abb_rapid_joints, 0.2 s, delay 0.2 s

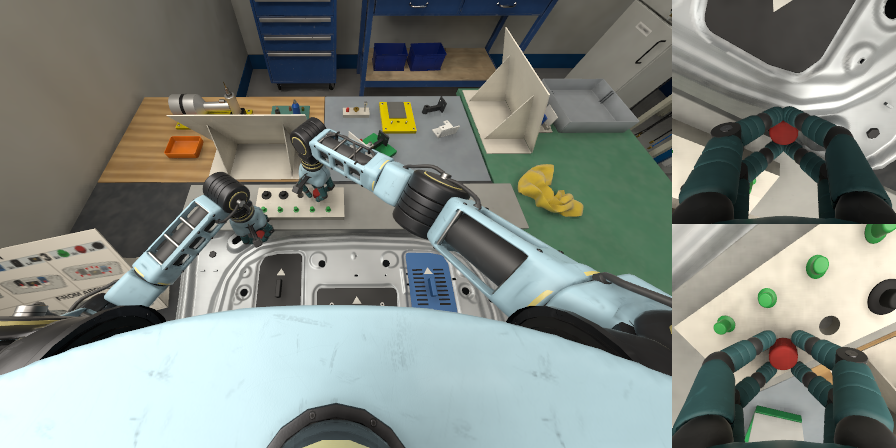R joints 59 -12 -70 39 51 -82 -11, 514 62 38, 0 0 -100, 49 87 0, 14, tips 19 -15 131, 19 15 131, -19 15 131, -19 -15 131. L joints 5 37 -27 115 -145 99 156, 373 227 24, 0 0 -100, -50 87 0, 0, tips 19 5 130, 19 -7 130, -19 -6 130, -19 6 130. Torso joints 916. Base. Head 0 64. Camera 116 2 634, 43 0 -90, 0 -100 0
T_ROB_R: MoveAbsJ [59.3,-12.4,-70.4,39.5,51.4,-82.1,-11.2], vmax, fine, tool0;
T_ROB_R: g_MoveTo 14.1;
T_ROB_R: Set_thumb [18.6,-15.3,131.3];
T_ROB_R: Set_index [18.6,15.0,131.1];
T_ROB_R: Set_middle [-18.6,15.0,130.9];
T_ROB_R: Set_ring [-18.6,-15.4,130.8];
T_ROB_L: MoveAbsJ [5.1,37.0,-27.0,114.8,-144.6,99.1,156.0], vmax, fine, tool0;
T_ROB_L: g_MoveTo 0.0;
T_ROB_L: Set_thumb [19.1,4.6,130.0];
T_ROB_L: Set_index [18.6,-6.7,130.4];
T_ROB_L: Set_middle [-18.6,-6.0,129.9];
T_ROB_L: Set_ring [-18.6,5.5,129.7];
Set_torso [915.8];
Set_base [0.0,0.0,0.0];
Set_head [0.1,64.2];

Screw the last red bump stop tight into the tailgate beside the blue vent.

T_ROB_R: MoveAbsJ [59.3,-12.3,-70.4,39.9,51.4,-82.4,-11.0], vmax, fine, tool0;
T_ROB_R: g_MoveTo 0.1;
T_ROB_R: Set_thumb [18.6,-7.4,131.1];
T_ROB_R: Set_index [18.6,7.8,131.1];
T_ROB_R: Set_middle [-18.6,8.1,131.1];
T_ROB_R: Set_ring [-18.6,-9.4,131.0];
T_ROB_L: g_MoveTo 0.4;
T_ROB_L: Set_thumb [18.2,-5.2,125.1];
T_ROB_L: Set_index [18.6,9.8,122.0];
T_ROB_L: Set_middle [-18.6,10.6,121.1];
T_ROB_L: Set_ring [-18.6,-11.0,120.9];
Set_base [0.1,0.2,0.0];
